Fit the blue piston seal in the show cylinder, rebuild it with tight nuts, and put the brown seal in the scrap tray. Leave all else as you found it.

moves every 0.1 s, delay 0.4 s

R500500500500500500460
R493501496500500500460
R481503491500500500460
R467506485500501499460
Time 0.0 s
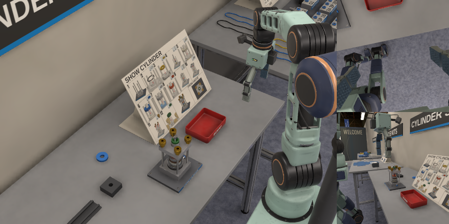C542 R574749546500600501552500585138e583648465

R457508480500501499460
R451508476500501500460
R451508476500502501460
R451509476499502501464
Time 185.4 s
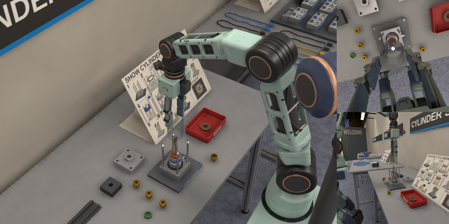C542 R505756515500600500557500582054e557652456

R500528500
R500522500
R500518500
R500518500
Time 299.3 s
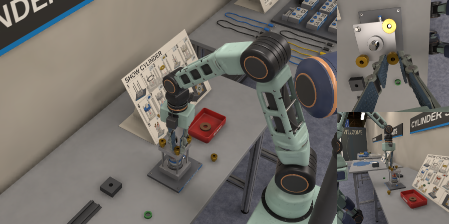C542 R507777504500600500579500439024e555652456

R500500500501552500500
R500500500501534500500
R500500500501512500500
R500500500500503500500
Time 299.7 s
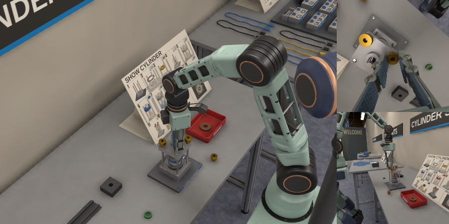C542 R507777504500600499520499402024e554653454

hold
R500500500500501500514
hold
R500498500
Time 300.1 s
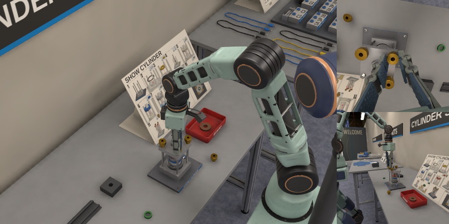C542 R507777504500600500480500402023e552653452

R500491500
R501482500500498500500
R504476502500488500500
R508475506500477500500
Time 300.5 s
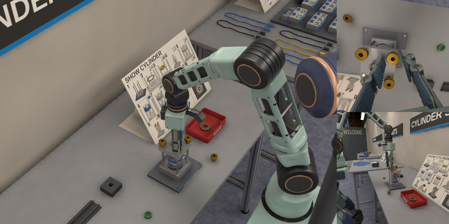C542 R507777504500600500480500402037e552653452

R519485514499466500500
R529497521499457499500
R534506525499453499500
R535511525499452500500
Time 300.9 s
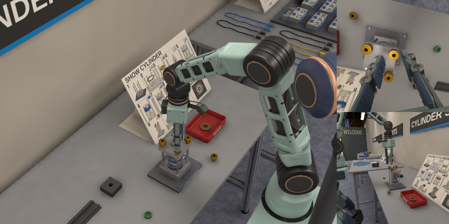C542 R509767505500600500498500400037e560650452

R533518523499451500500
R529525521500450500500
R524532516500450499500
R520537513500450500500
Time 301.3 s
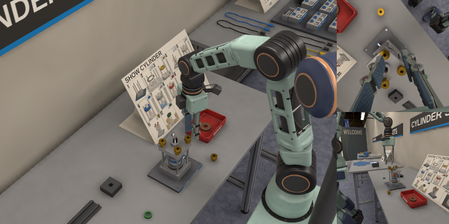C542 R521768514500600500553500415037e564650455

R516540511500452500500
R514541510500452500500
R514541509500451500500
R513539509500452501500
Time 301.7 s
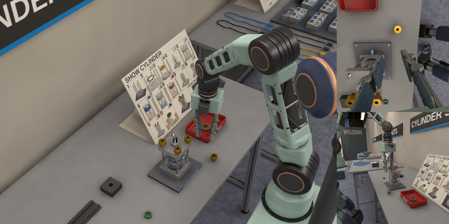C542 R533782522500600500599500483037e560652465

R511533507500453501500
R508524505500457501500
R504513502500473500500
hold
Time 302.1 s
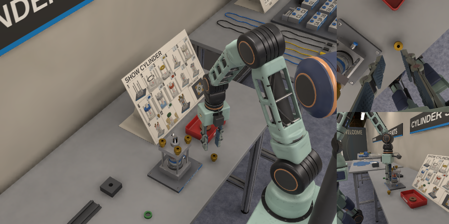C542 R539800527500600500585500553037e557659480

R500500500501499500500
hold
hold
R500506500
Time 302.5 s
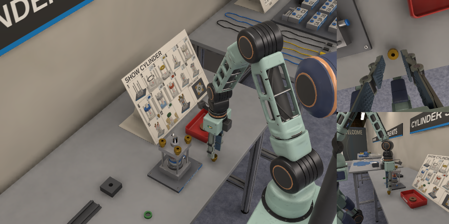C542 R541806528500600500556500583037e558662487

R500513500
R500514500
R500511500500500500479
R500506500
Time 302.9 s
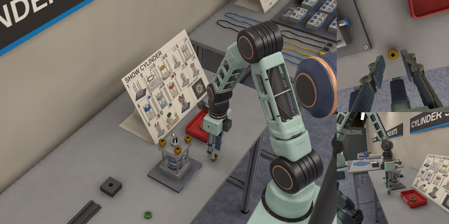C542 R542807528500600501557500582037e558662487

hold
hold
hold
hold
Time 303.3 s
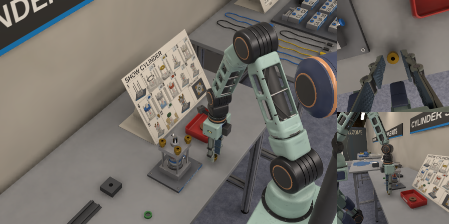C542 R542812528500600500557500582033e556665491

hold
R500491500500495500490
R499482500500487500500e506490488
R496475499499474500500
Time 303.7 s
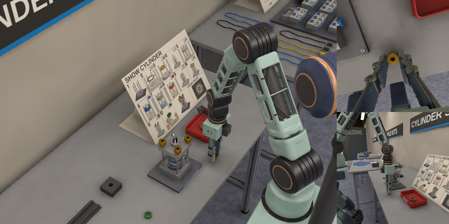C542 R542812528500600500557500582024e556665491

R491470499499461500500
R486464500500455500500
R481458500500454501500
R478456500499453500500
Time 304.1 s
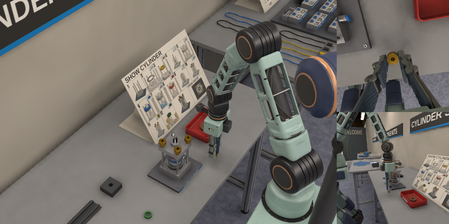C542 R541807528500600501544500590023e558663488

R476457499499454500500
R473459499499454500500
R471461498499453500500
R465468498499453500500
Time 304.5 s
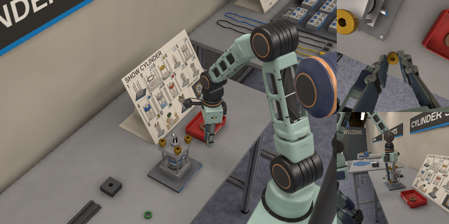C542 R533788528500600501470499595023e567655479

R460476499500454501500
R458488498499454501500
R460497498499454501500
R473508499500456501500
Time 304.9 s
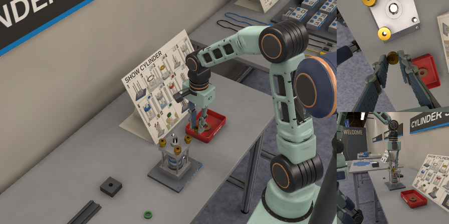C542 R521771527500600500415500552023e569653475

R485513499500460501500
R494510500500475501500
R499503500500491501500
hold
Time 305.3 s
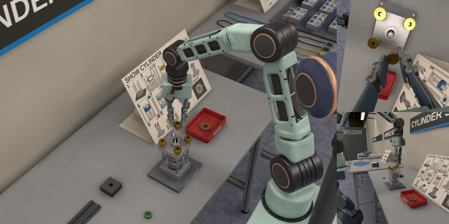C542 R506768527501600499400501495023e565656479

hold
R499504501
R499508501
R500509500
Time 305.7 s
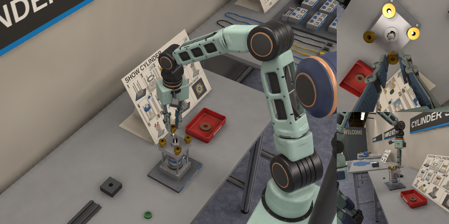C542 R503772526500600500407500464023e564658484

R501508499500504500500
R501505500500523500500
R500502500500544500500
R500502500500553499500
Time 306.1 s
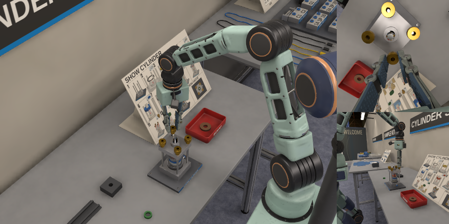C542 R503774527500600500406500465023e564659485

R500502500500555499500
R500502500501556499500
R500502500501555499500
R500502500500557499500
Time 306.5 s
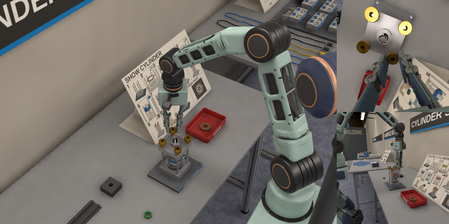C542 R503775527499600500402500517023e561658482

R500502500500556500500
R500502500500556499500
R500502500500556499500
R500502500501555500500
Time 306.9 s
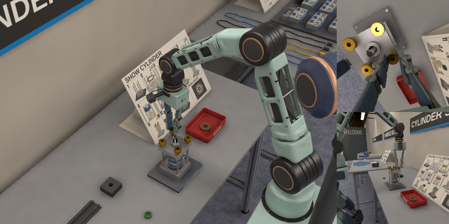C542 R503775527499600500447500585023e558658479

R500502500501555500500
R500502500500555500500
R500502499500555499500
R500502499501555499500
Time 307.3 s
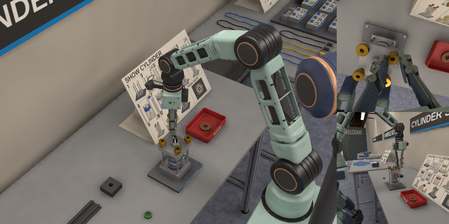C542 R503775526500600500517500598023e555658476

R500502499501555500500
R500502499501555500500
R500502499500556500500
R500502499500555500500
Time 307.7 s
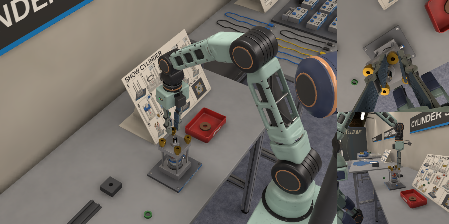C542 R503775526500600500590500544023e551658472

R500502499500556500500
R500502499500555500500
R500502499501555500500
R499502499501556500500
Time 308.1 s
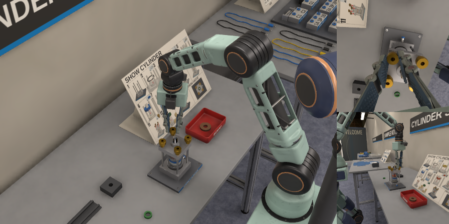C542 R503775526500600500597500474023e548658469

R499502499500556500500
R499502499500555500500
R499501499501552500500
R499501499501534500500
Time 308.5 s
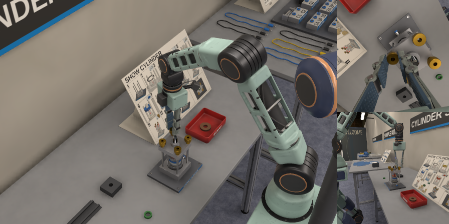C542 R503775526500600500536500407023e543660464

R500501499500512500500
hold
hold
R499501499500500500510
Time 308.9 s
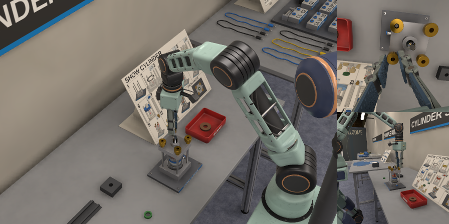C542 R503776526500600500468500405023e539661461

R500501499500496500508
R500501500499477500500
R501500501499456500500
R501500501500447500500
R500500500500446500500
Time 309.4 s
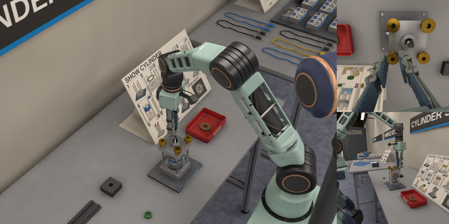C542 R503776526500600500468500405026e539661461

R500500500499446500500
R500500501499445500500
R500499501499445500500
R500500500499445500500
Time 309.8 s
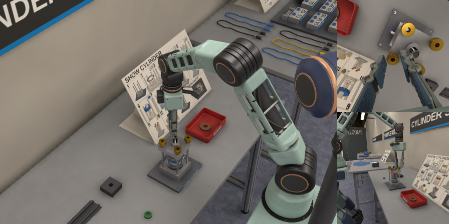C542 R503776526500600500522500402031e542660464

R500500500500445500500
R500500500500446500500
R500500500499446500500
R500500500499444500500
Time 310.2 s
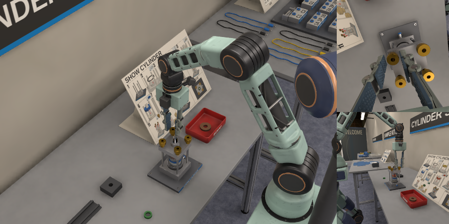C542 R503776526500600500591500459031e547659469

R500500500499445500500
R500500500499446500500
R500500500499445500500
R500500500500445500500
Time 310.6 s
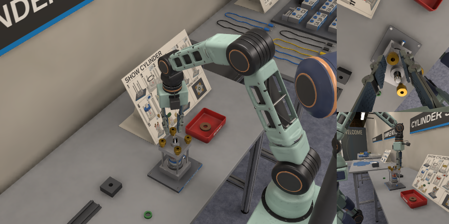C542 R503776526500600500595500530031e550658471

R500500500500445501500
R500500500499446500500
R501500500499445500500
R500500500499445500500e505500505
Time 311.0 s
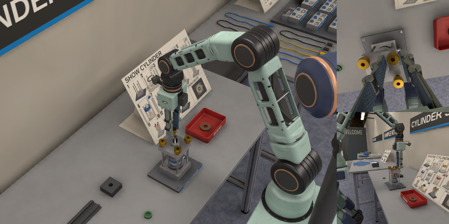C542 R503776526500600500532500595031e555658476

R500500500500446501500
R500500500500446501500
R501499500500444500500
R500499500499444500500
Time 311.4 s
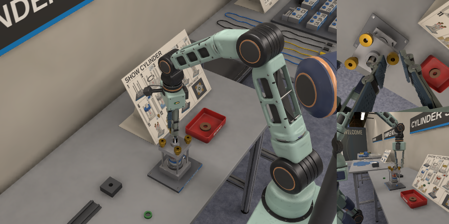C542 R503776526500600500451500587031e558658479

R499500500499446500500
R500500500500449500500
R500500499500468501500
R500500499500489501485
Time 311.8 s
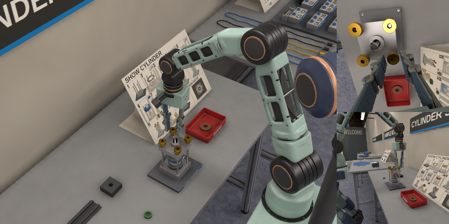C542 R503775526500600500406500533031e560658481

R500500500500499500500
R500500500500505500500
R500500500500524500500
R500500500500544500500
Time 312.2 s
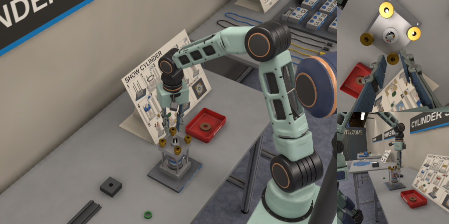C542 R503775526500600500406500466031e563659484

R500500500500553499500
R500500500500556499490
R500500500500555499500
R500500500500555499500
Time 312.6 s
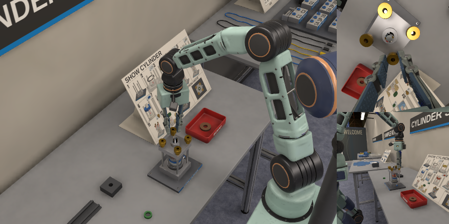C542 R503775526500600500402500479024e563658484

R500500500500554499500
R501500500500555499500
R501500500500555499500
R501500500500555499500
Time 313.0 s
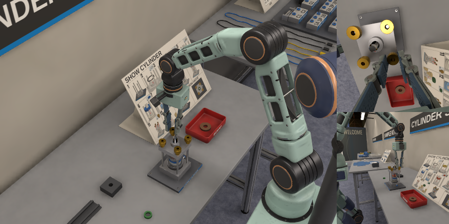C542 R503775526499600500418500558024e559658480

R501500500500555499500
R501500500500555499500
R501500500500555499500
R501500499500555499500
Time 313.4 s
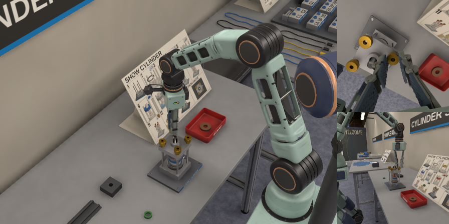C542 R503775526499600500497500600024e555657476

R500500499501555499500
R500500499501554499500
R500500499501555499500
R500500499500555499500
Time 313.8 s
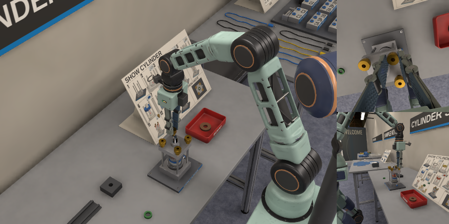C542 R503775527499600500572501569024e552658472

R500500499500555499500
R500500499501555499500
R500500499501555499500
R500500499500554500500
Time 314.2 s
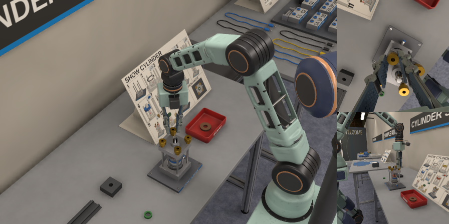C542 R503775527500600500600500504024e549658470

R500500499500554500500
R499500499501555500500
R499500499501556500500
R499499500501551500500
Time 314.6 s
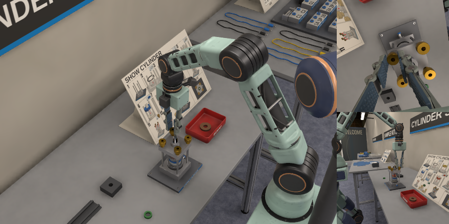C542 R503776527500600500563500422024e544659465

R499499500501532500500
R499499500501511500500
hold
hold
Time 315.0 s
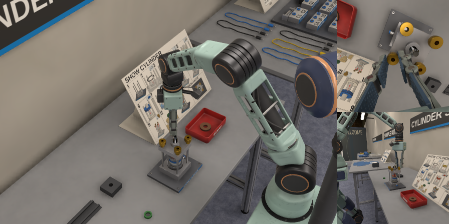C542 R503776526500600499495499400024e540661462

R499499500501499500510
R499499500501495500507
R500500500500476500500
R501501500500457500500
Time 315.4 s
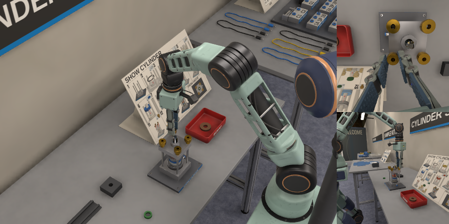C542 R503776526500600499467499406024e538662461

R501500501500447500500
R500500500499445500500
R500500500499445500500
R500500501500445500500
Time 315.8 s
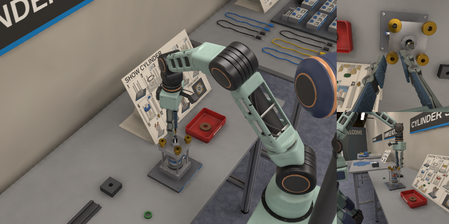C542 R503776526500600500491500400031e541661462

R500500500500445500500
R500500500499446500500
R500500500499444500500
R500500500499446500500
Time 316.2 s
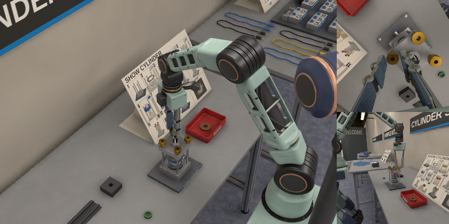C542 R503776526500600500567500426031e545659466

R500500500499445500500
R500500500499445500500
R500500500500445500500
R500500500500445500500
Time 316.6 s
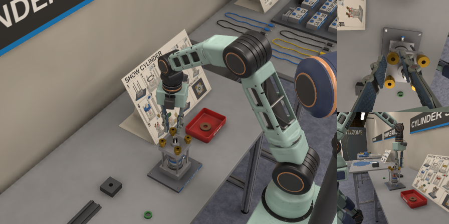C542 R503776526500600500599500489031e548658469

R500500500499446500500
R500500500499445500500
R501500500499445500500
R500500500499445500500
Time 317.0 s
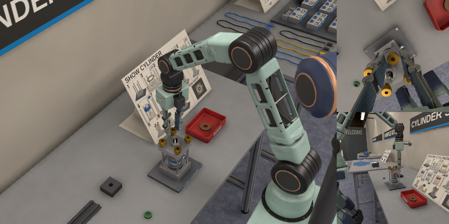C542 R503776526500600501575500566031e552658473

R500500500499445501500
R500500500499444501500
R501500500500445501500
R500500500500445500500
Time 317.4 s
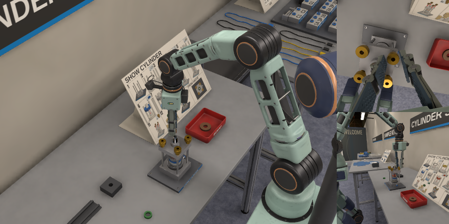C542 R503775526500600500502500600031e555658476

R500500500500445500500
R500500500500446500500
R500500499499444501500
R500500499499449501500
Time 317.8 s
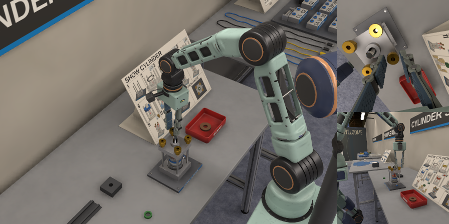C542 R503775526500600500421500561031e560658481

R500500501500469500500
R500500500500489500485
R500500500500499500500
R500500500500505500500
